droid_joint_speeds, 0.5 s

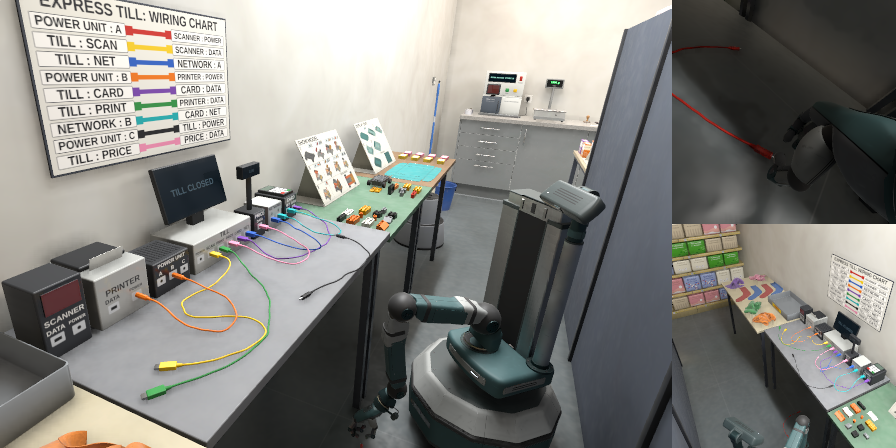R joints 7 70 119 -49 23, 502 -28 33, 12 23 -97, 90 -43 1, 11, tips 17 29 106, 18 65 108, 6 44 74. Torso joints 22. Base. Camera 1057 1011 1343, -34 -87 -36, -94 34 5

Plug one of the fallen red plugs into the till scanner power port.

[-0.10, 0.15, -0.17, 0.04, 0.00, 0.89, 0.000, 0.000, 0.000, 0.000, 0.000, 0.000, 0.000, 0.000, 0.000, 0.000, 0.000, 0.000, 0.000]
